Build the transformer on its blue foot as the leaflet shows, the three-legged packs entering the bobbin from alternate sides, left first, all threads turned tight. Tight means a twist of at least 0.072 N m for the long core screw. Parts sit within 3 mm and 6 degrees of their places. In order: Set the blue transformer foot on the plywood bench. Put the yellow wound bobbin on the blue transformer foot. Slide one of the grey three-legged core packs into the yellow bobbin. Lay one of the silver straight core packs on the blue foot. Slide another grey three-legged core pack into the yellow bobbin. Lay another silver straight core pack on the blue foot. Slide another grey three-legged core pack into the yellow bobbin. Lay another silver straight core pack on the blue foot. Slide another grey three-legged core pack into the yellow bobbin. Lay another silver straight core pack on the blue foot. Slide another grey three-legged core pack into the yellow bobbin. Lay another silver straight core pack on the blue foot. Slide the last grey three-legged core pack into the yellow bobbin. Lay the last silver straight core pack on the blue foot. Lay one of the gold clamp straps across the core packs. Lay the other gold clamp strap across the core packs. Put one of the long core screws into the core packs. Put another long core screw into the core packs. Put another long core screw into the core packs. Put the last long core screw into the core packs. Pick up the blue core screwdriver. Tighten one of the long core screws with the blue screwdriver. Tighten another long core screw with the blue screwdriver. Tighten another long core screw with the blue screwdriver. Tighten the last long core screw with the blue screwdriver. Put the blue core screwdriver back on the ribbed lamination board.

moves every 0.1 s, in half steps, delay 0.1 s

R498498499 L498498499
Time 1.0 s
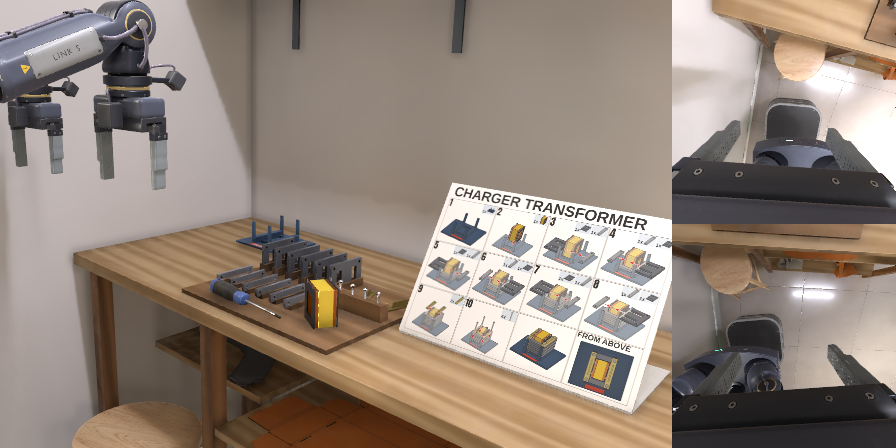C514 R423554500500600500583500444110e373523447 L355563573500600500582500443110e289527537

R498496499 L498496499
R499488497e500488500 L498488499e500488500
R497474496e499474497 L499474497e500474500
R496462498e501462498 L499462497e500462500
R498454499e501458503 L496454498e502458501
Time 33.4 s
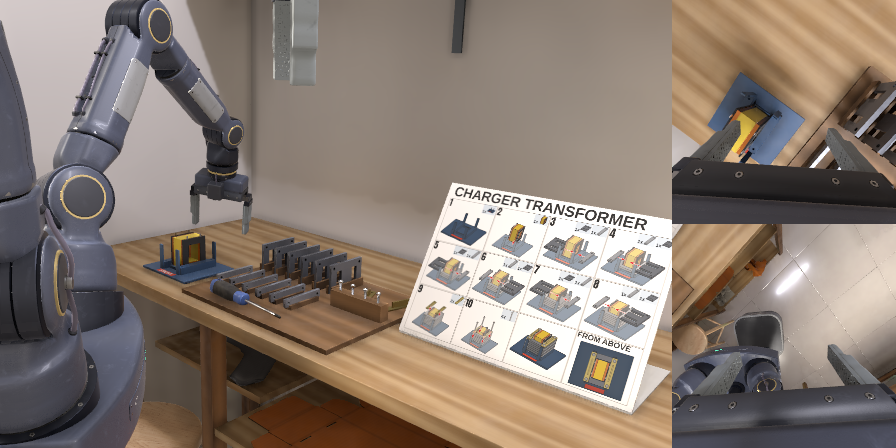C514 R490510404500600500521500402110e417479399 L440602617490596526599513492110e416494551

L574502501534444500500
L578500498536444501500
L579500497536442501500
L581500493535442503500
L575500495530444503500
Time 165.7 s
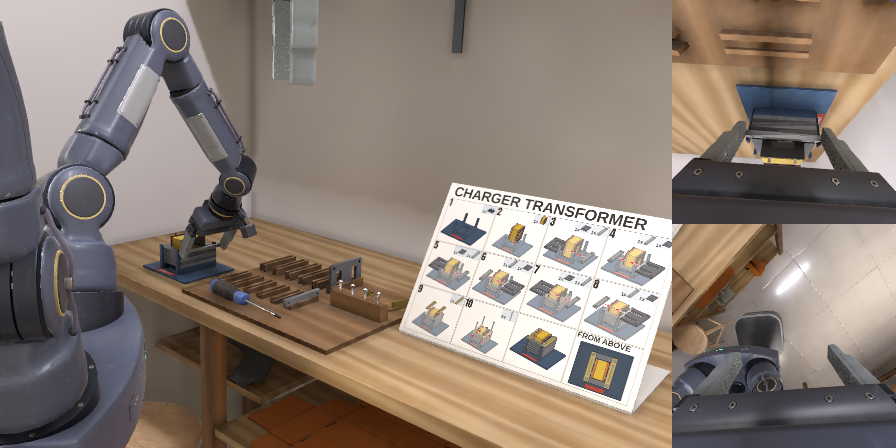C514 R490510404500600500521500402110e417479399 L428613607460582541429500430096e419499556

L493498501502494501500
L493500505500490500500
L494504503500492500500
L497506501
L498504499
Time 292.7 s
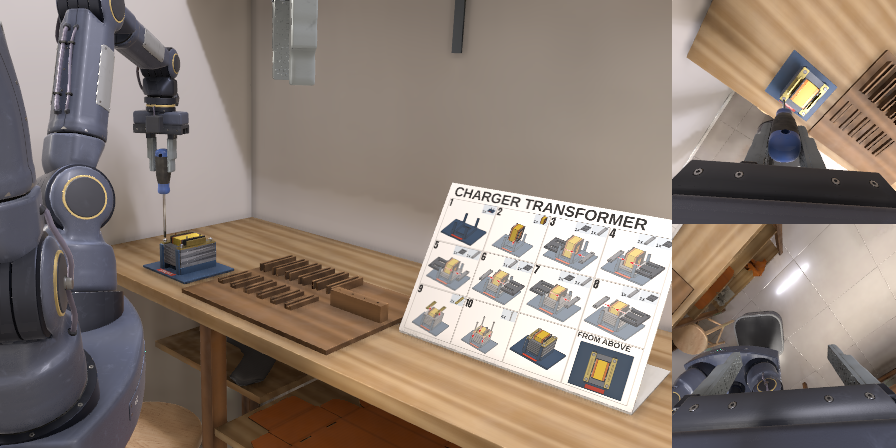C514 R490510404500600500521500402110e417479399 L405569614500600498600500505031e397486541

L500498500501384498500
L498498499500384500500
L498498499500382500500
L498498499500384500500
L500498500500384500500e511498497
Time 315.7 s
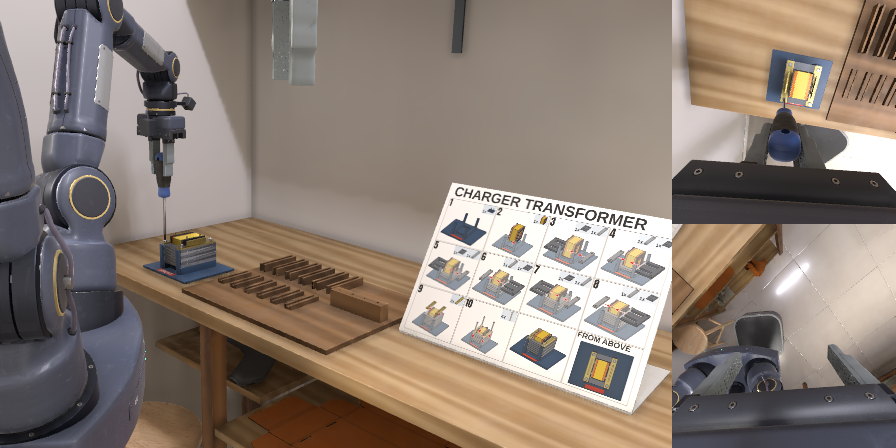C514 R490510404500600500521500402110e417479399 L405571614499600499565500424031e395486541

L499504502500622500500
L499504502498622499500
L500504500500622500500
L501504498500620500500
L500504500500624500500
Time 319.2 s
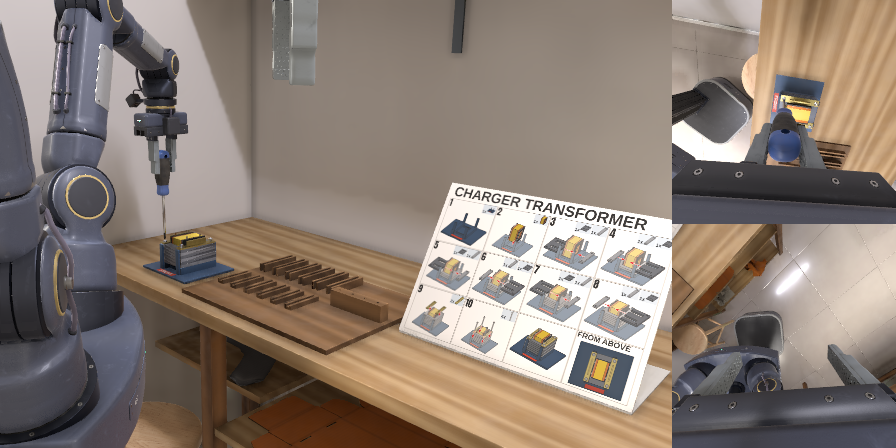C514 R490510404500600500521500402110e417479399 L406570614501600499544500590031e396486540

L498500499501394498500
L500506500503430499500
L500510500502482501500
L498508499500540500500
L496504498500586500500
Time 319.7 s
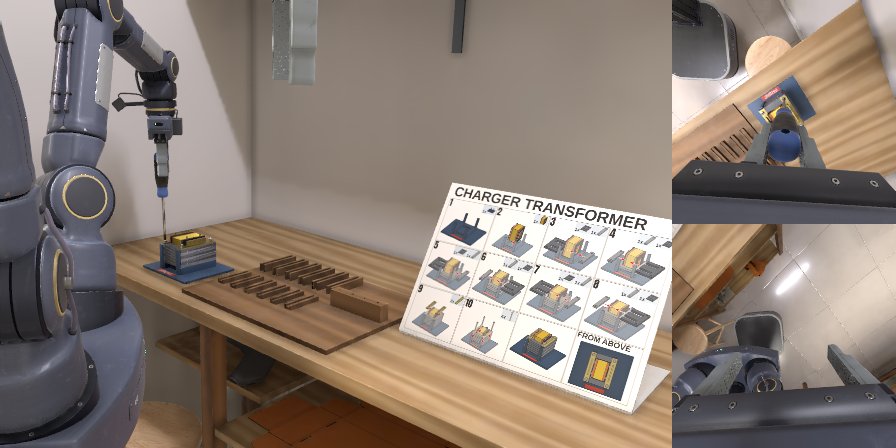C514 R490510404500600500521500402110e417479399 L406571614501600501488499599031e396486541

L497504496500608500500
L497504496502612501500
L497504496500610500500
L498504499500614500500
L498504499500612500500
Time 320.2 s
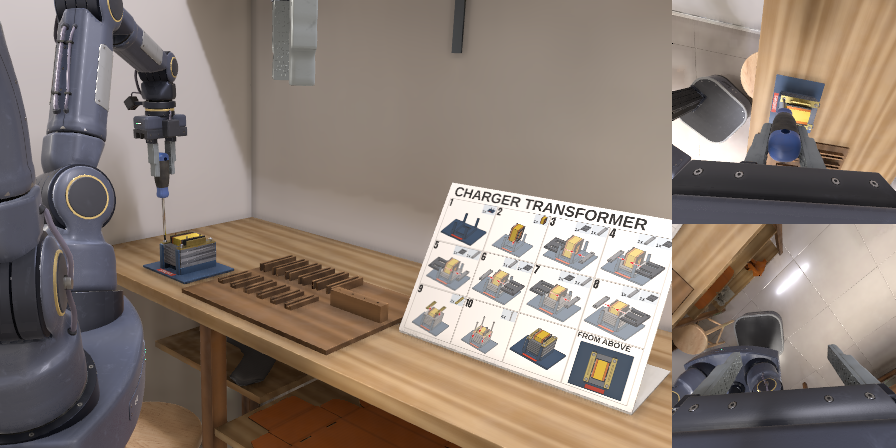C514 R490510403500600500521500402110e417479399 L405571613502600499574499568031e396486541

L498504499502614501500
L498504499502612501500
L498504499500612500500
L498504499500612500500
L498504499500612500500
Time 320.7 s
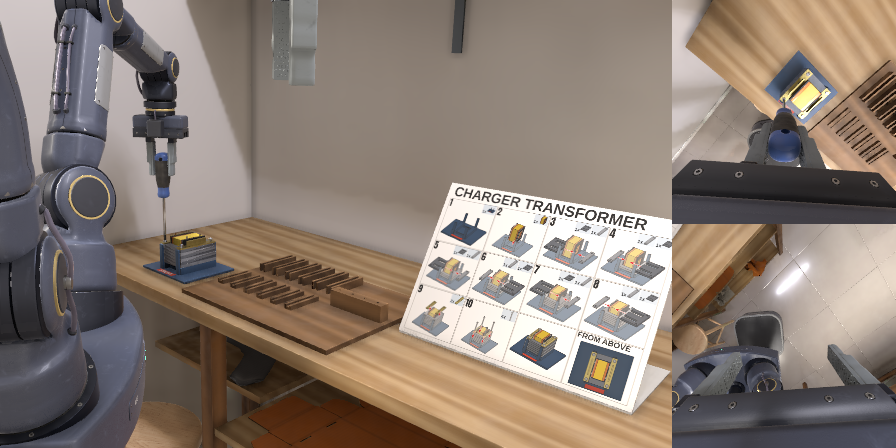C514 R490510404500600500521500402110e417479399 L405571613500600498596500473031e395486541

L498504499500614500500
L498504499500614500500
L498504499500612500500
L498504499500614500500
L500504500500614500500
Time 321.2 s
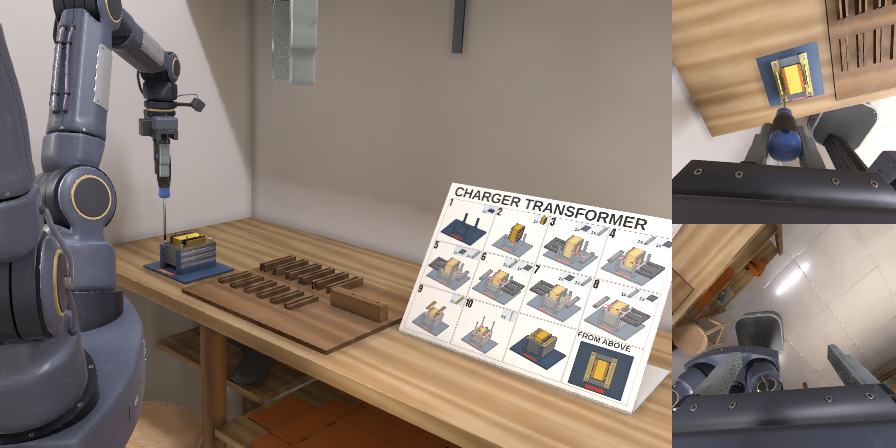C514 R490510404500600500521500402110e417479399 L405571614498600500530500404031e395486541

L500504500498612499500
L500504500498602499500
L500504500500586500500
L499504497500554500500
hold
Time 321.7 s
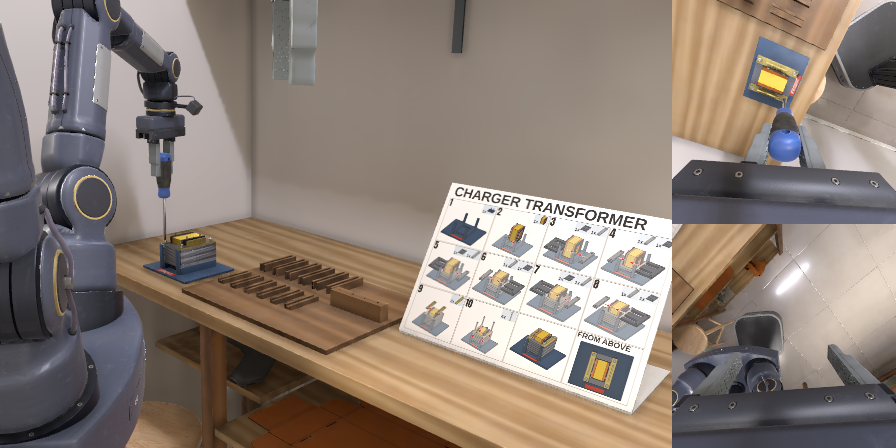C514 R490510404500600500521500402110e417479399 L405571614498600501446500416031e394486541

hold
hold
L501504498498552499500
L500504500500592500500
L501504498500572500500
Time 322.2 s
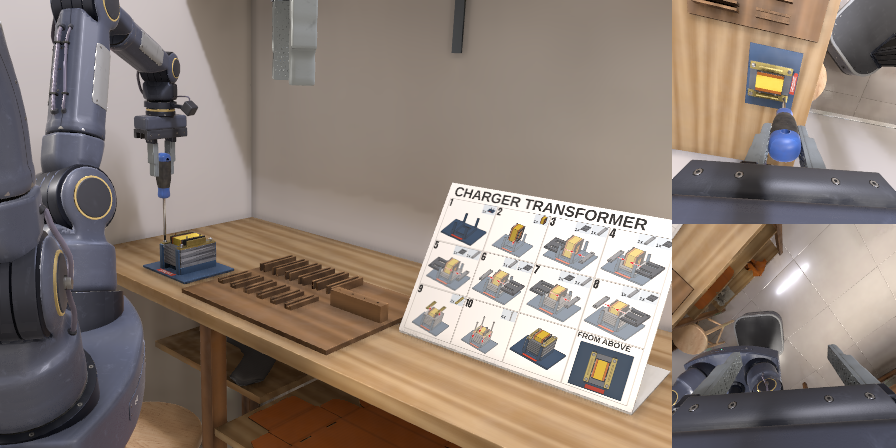C514 R490510404500600500521500402110e417479399 L405571614499600501426500432031e394486541

L499504497500530500500
hold
hold
L499496497498492499500
L499488497498474499500
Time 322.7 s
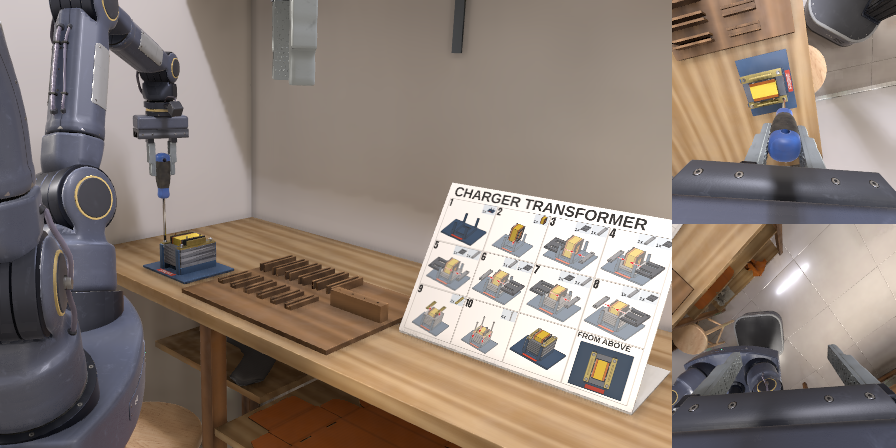C514 R490510404500600500521500402110e417479399 L405571614499600502414500449031e394486541

L499488497498442499500
L497492496500412500500
L497498496499398502500
L499498497499396502500
L499498497500398500500
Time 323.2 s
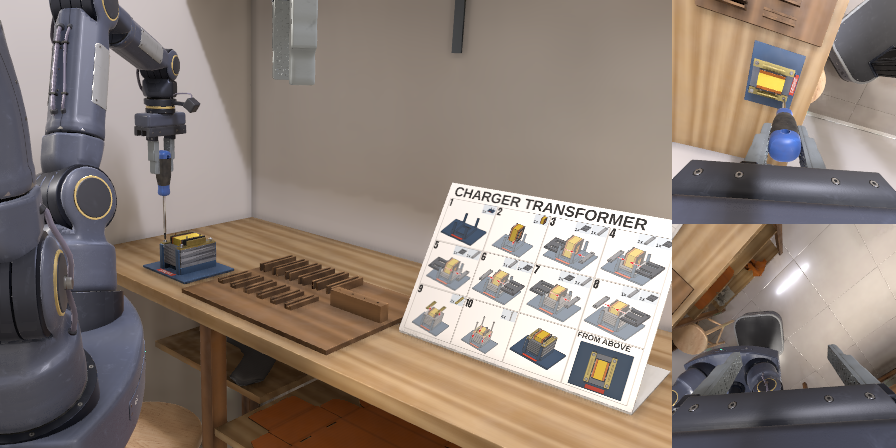C514 R490510404500600500521500402110e417479399 L405570614498600500465499406031e394486541

L499498497500396500500
L497498496500394500500
L499500497500404500500
L499506497500436500500
L499512497500480500500
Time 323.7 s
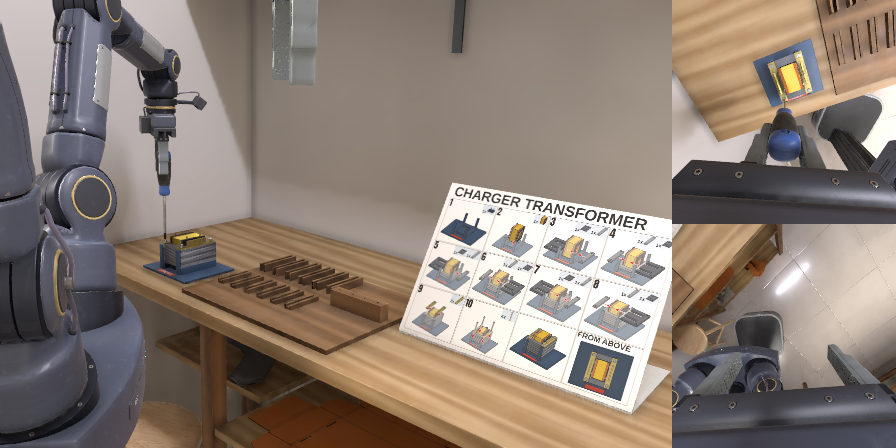C514 R490510404500600500521500402110e417479399 L405570614499600499552500415031e395486541

L499510497500524500500
L498504499501554498500
L498504499500568500500
L498504499500568500500
L498504499500546500500
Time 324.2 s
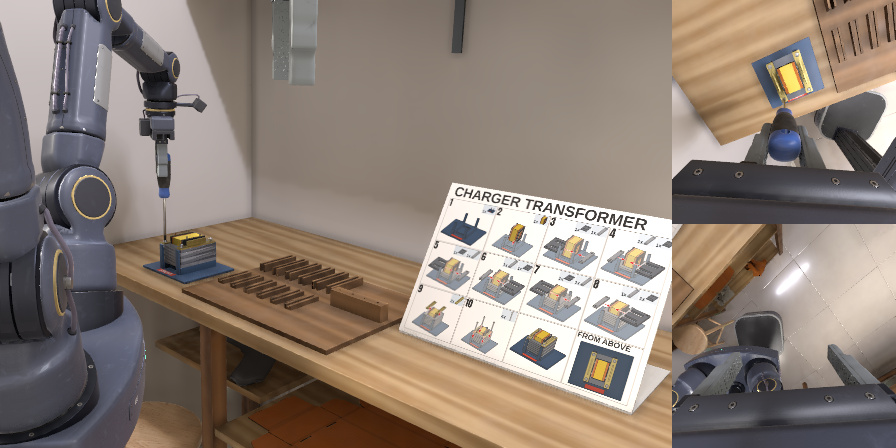C514 R490510404500600500521500402110e417479399 L405571614498600499523500403031e395486541

hold
hold
hold
L499496497500500500500
L499488497500496500500
L499478497498490499500
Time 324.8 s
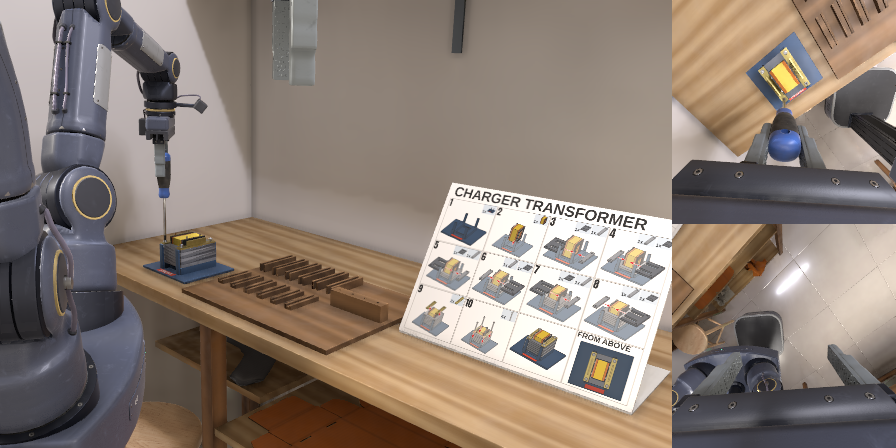C514 R490510404500600500521500402110e417479399 L405571614498600500511500401031e394486541

L499472497498478499500
L499476497500446500500
L499480497500414500500
L501488498500394500500
L504496502500392500500
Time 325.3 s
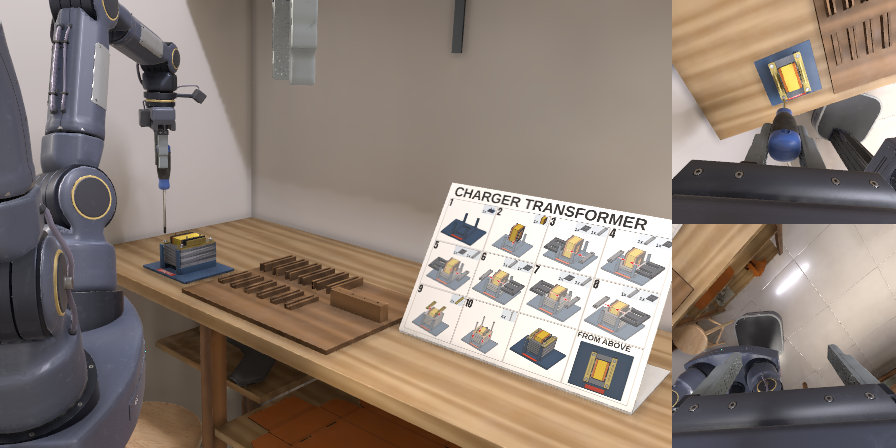C514 R490510404500600500521500402110e417479399 L405566614499600499555499417031e394486540

L507498504500392500500
L508498506500394500500
L510498510500392500500
L513498514500390500500
L515498515500394500500
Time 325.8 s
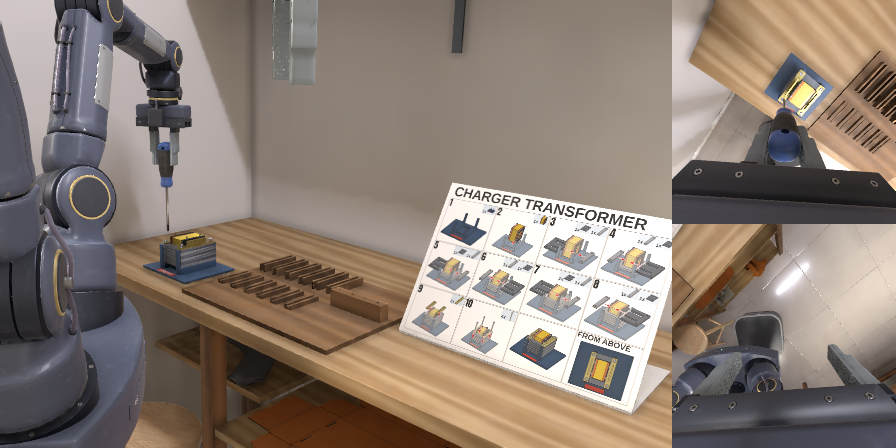C514 R490510404500600500521500402110e417479399 L407566616500600498600500501031e397487542

L517498516500394500500
L519498519501392498500
L518498521502392501500
L518498521502394501500
L517498518500392500500
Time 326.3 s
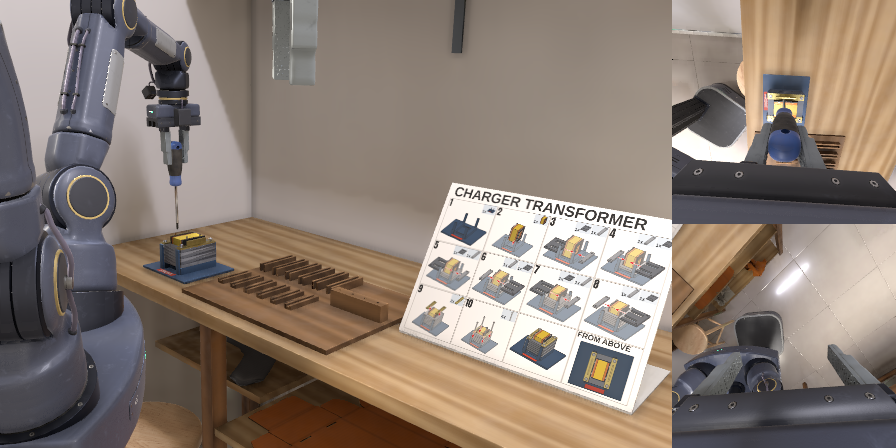C514 R490510404500600500521500402110e417479399 L412566621501600499555500584031e402489546

L517498518501392498500
L516498520501392498500
L515498519500390500500
L512498516500390500500
L510502512502392501500
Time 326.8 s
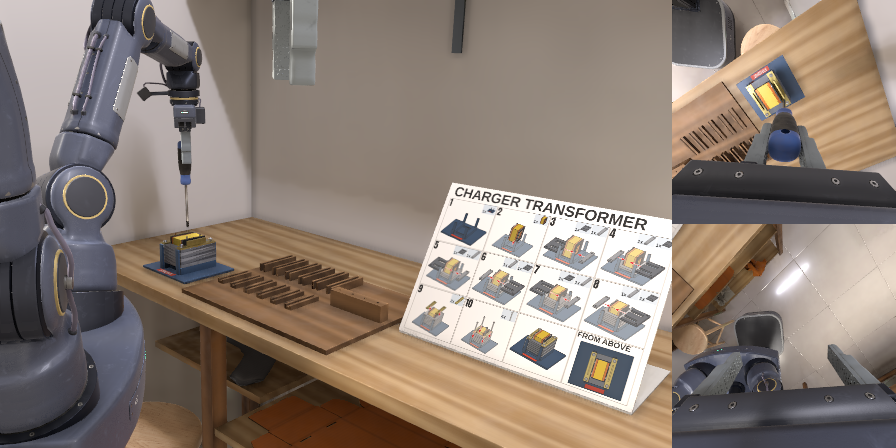C514 R490510404500600500521500402110e417479399 L417566627501600500459500591031e409492550

L509504509502394501500
L505502507500392500500
L502498505500398500500
L499496502500434500500
L497498496500476500500
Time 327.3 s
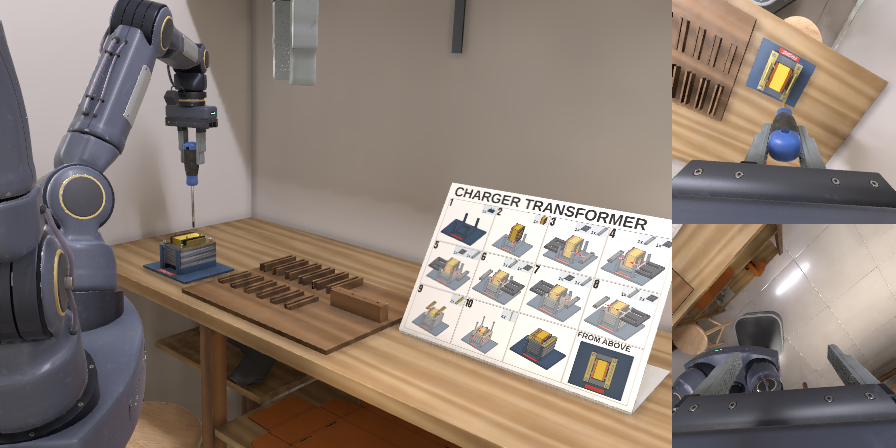C514 R490510404500600500521500402110e417479399 L419567629500600501402499522031e415494551

L497498496
hold
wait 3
L497496496
hold
hold
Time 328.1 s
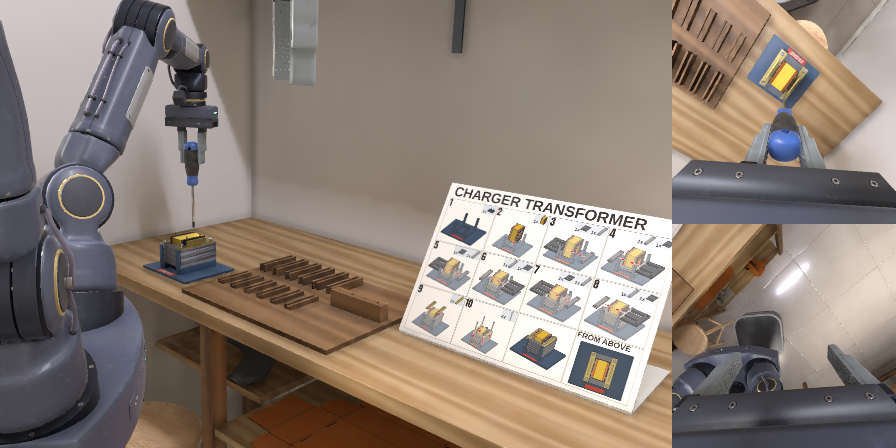C514 R490510404500600500521500402110e417479399 L419566629500600501402499518031e415494551

L499498497
hold
L499500497501516498500
L497504496501546498500
L497508496501566498500
L497510496500574500500
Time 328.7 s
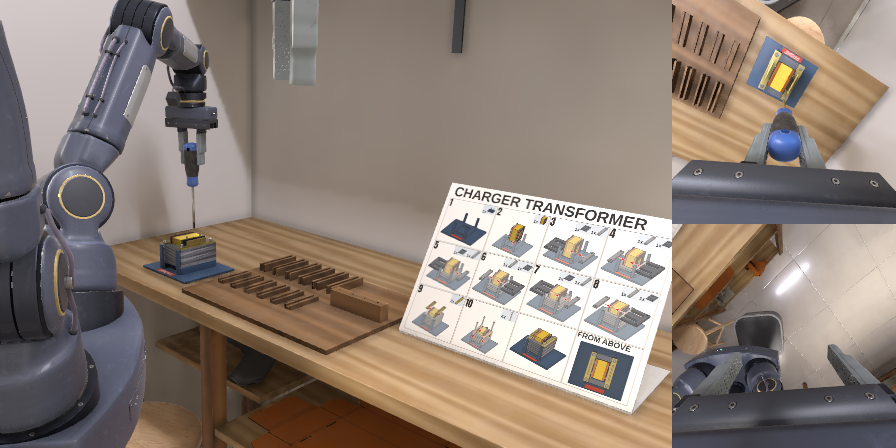C514 R490510404500600500521500402110e417479399 L419568629501600501410500544031e413494551

L498512499500558500500
L498514499500528500500
L499512497501534498500
L498506495500570500500
L500502496500602500500
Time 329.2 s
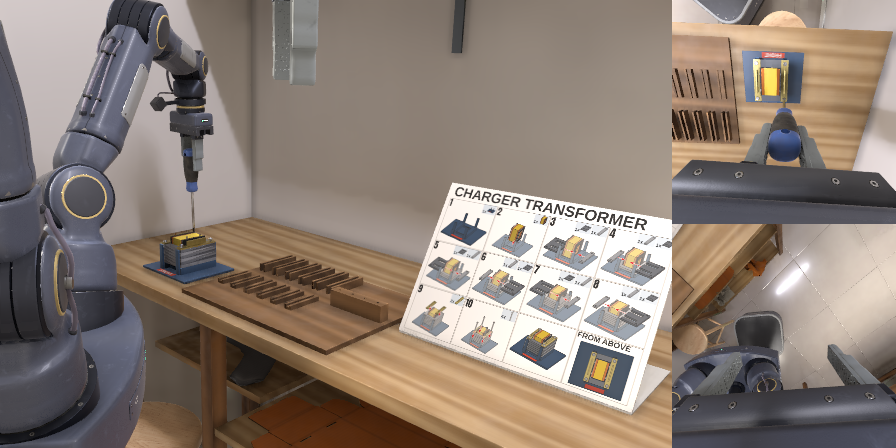C514 R490510404500600500521500402110e417479399 L419570629501600502443499582031e412494552

L500502496498612499500
L497502496498614499500
L498502495498616499500
L498502495498618499500
L498502495500616500500
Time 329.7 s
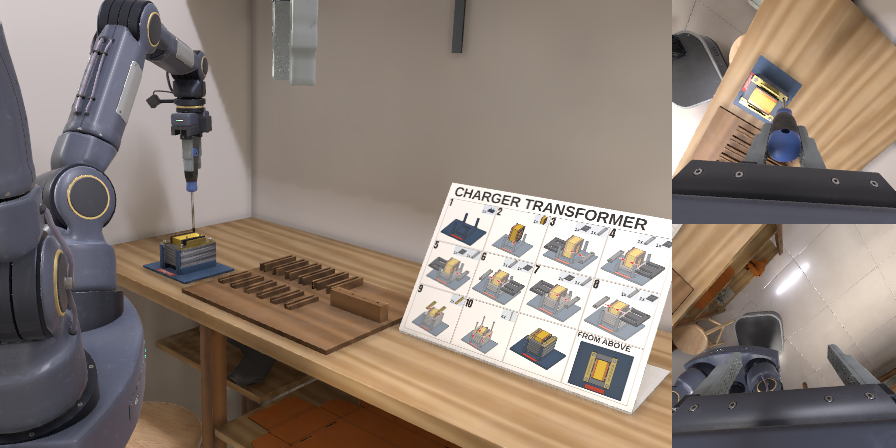C514 R490510404500600500521500402110e417479399 L419570629502600500542500591031e408494553

L498502495498614499500
L497502496498614499500
L497502496497614501500
L497502496500614500500
L496502495500616500500
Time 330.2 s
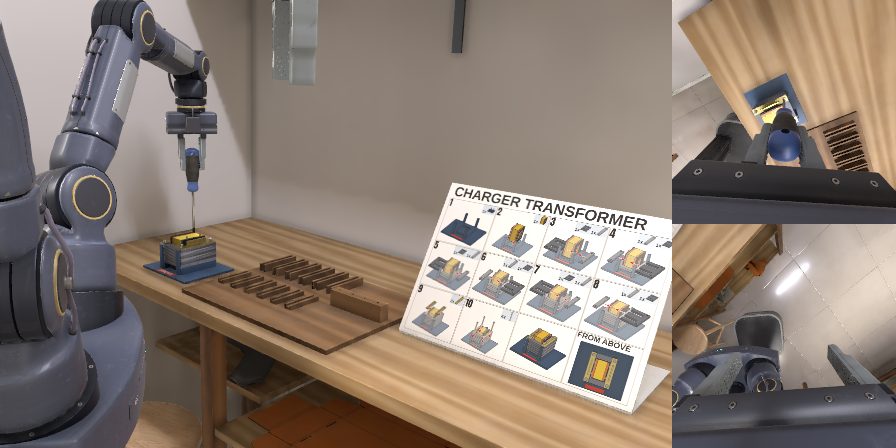C514 R490510404500600500521500402110e417479399 L419570628500600499600500509031e405494554

L495502497498614499500
L496502498497616501500
L496502498499618502500
L496502498500614500500
L496502498500614500500
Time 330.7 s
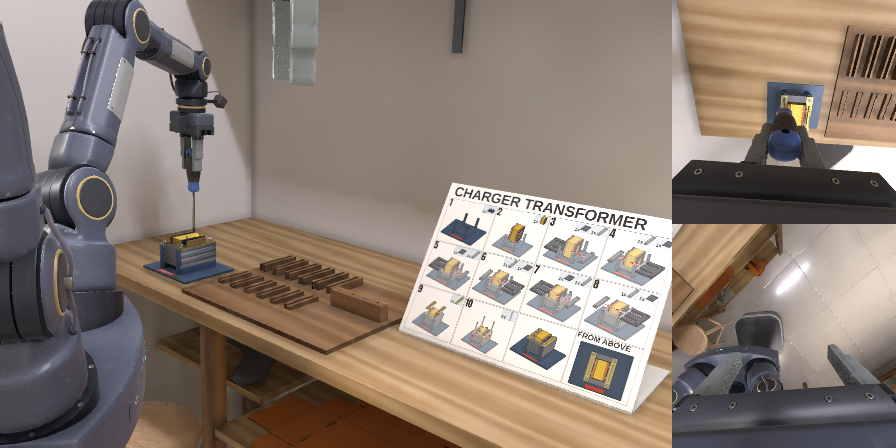C514 R490510404500600500521500402110e417479399 L418570628499600499558500419031e402494554

L498502499499616502500
L498502499499614502500
L498502499500616500500
L498502499498614499500
L498502499500614500500
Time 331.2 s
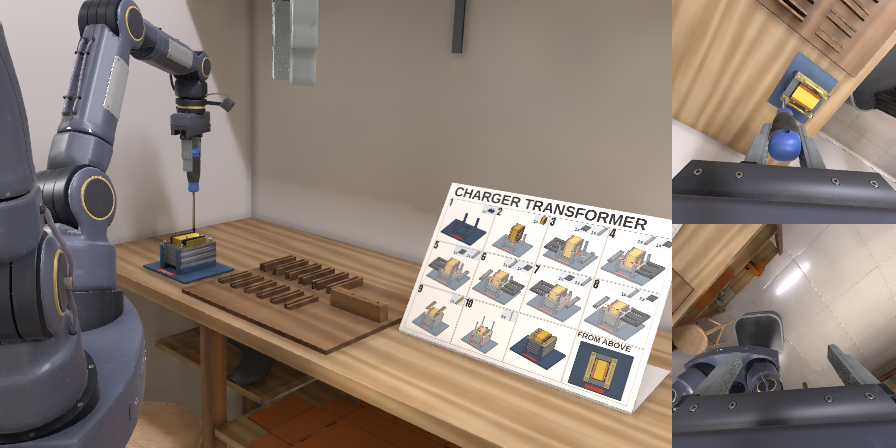C514 R490510404500600500521500402110e417479399 L418570629498600501458500409031e400494554

L500502500500616500500
L500502500500614500500
L501502498500612500500
L499502497500590500500
L499502497498548499500
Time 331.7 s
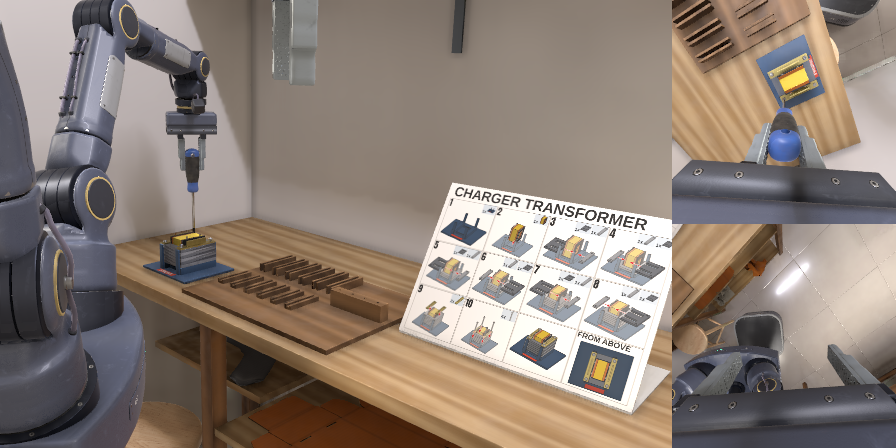C514 R490510404500600500521500402110e417479399 L418570629500600503401500486031e397494554

hold
hold
hold
L499494497500488500500
L497488496500472500500
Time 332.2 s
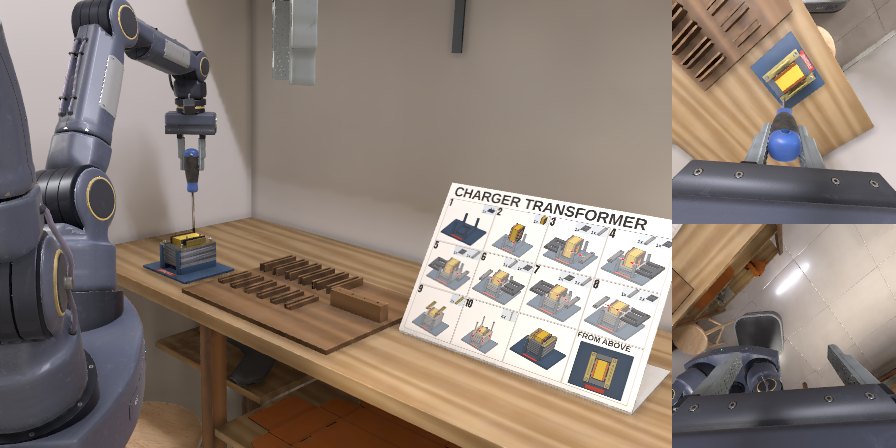C514 R490510404500600500521500402110e417479399 L418570629500600502401500488031e397494555

L497488496500436500500
L497492496500402500500
L497496496500386500500
L497498496500386500500
L497498496500384500500
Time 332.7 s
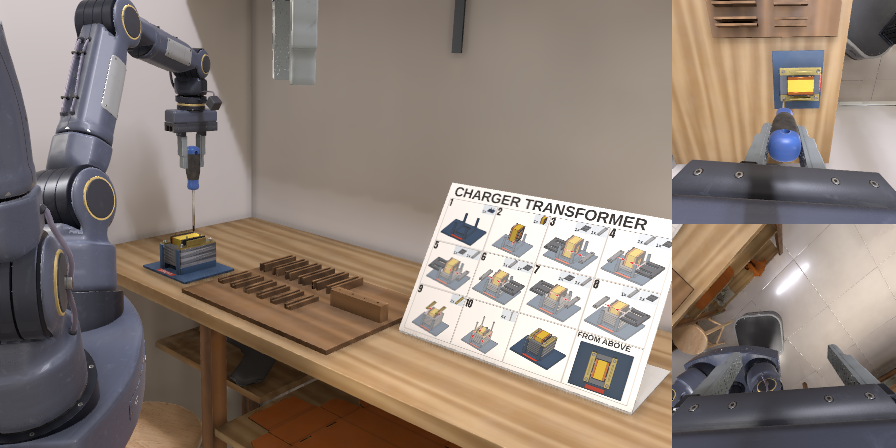C514 R490510404500600500521500402110e417479399 L418569629498600501441500419031e399493554

L497498496500384500500
L497496496500386500500
L497496496500384500500
L499498497500384500500
L500498496500384500500
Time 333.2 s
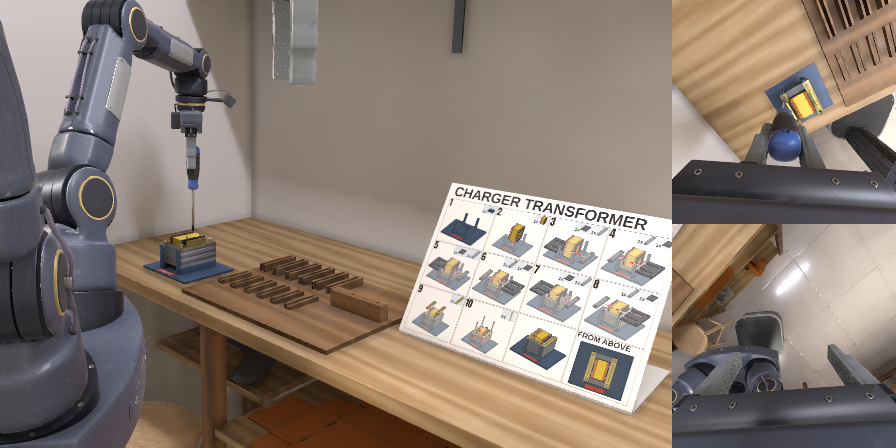C514 R490510404500600500521500402110e417479399 L418569628498600499542500409031e402494554

L500498496500384500500
L500498496500386500500
L499498497500384500500
L501498498500384500500
L501498498500382500500
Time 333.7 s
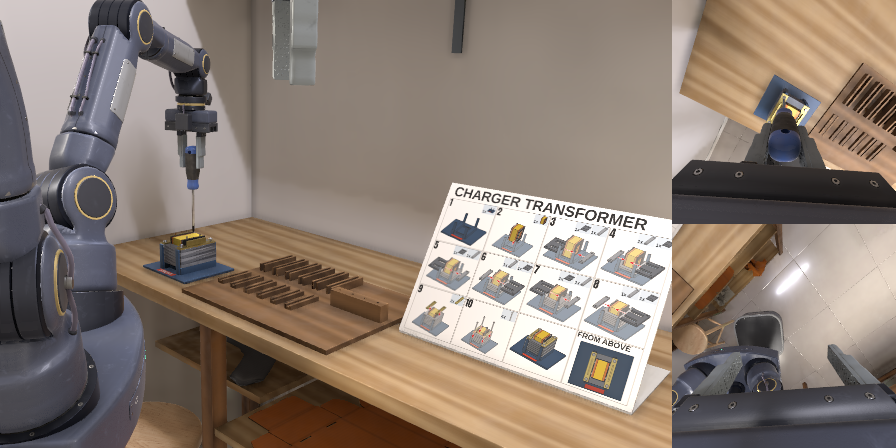C514 R490510404500600500521500402110e417479399 L418569628500600497600500492031e405494554

L499496497500384500500
L499496497502384501500
L499498497502382501500
L500498500501384498500
L500498500501386498500
